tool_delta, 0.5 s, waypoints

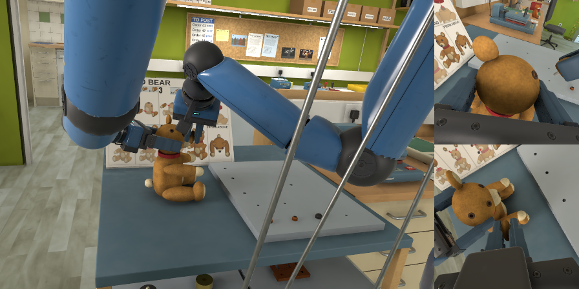R -40 229 765, -8 81 58, 99 10 0, 13. L -102 266 825, 82 30 48, 50 0 -86, 81. Base. Camera 417, 2 31 95, 100 -8 0

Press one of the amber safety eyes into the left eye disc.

R525451482511515469487 L500500501499500500491 B500499500
